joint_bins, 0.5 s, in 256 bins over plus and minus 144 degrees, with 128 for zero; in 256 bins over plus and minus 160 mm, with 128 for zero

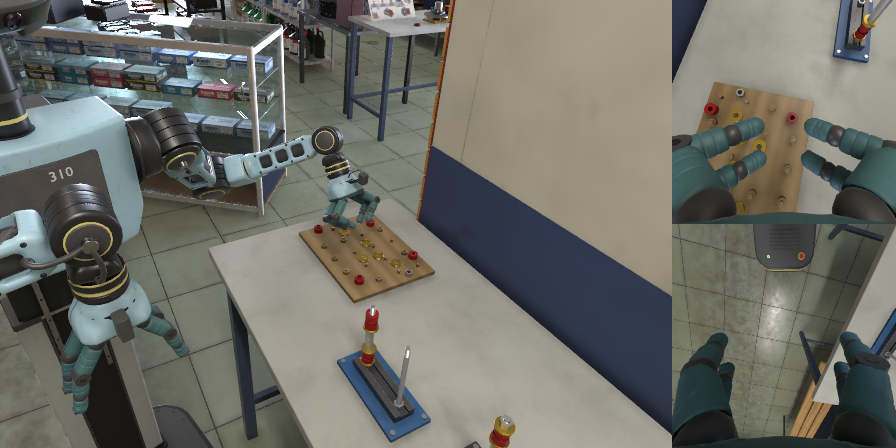R joints 99 20 -83 99 101 -98 -9, 412 -8 292, 0 0 -100, 0 100 0, 112, tips 19 -66 131, 19 66 131, -19 66 131, -19 -66 131. L joints -38 25 74 112 73 -89 47, 239 590 147, 56 -2 -83, -4 -100 0, 33, tips 19 25 109, 19 -25 109, -19 -25 110, -19 25 109. Torso joints 788. Base. Camera 883 -94 802, -60 57 -57, 67 74 3

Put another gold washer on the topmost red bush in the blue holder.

128 128 128 128 128 128 128 255 128 128 128 128 128 128 128 128 128 128 128 128 126 133 131 104 131 127 102 76 128 128 128 128 128 128 128 128 128 128 128 128 128 128 128 128
